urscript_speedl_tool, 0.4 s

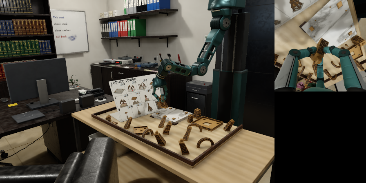R 151 437 1373, 14 99 -5, 90 -14 -42, 26, tips 0 -21 152, 17 10 151, -20 12 152. Base. Camera 594, -1 26 96, 100 4 0

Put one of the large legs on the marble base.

speedl(in_tool([0.154, 0.183, 0.036, -0.08, 0.04, 0.55]), a=5)
rq_move(236)
set_thumb([-0.003, 0.003, -0.002])
set_index([-0.002, 0.000, 0.000])
set_middle([0.000, -0.003, 0.000])
set_base([0.000, 0.000, 0.000])
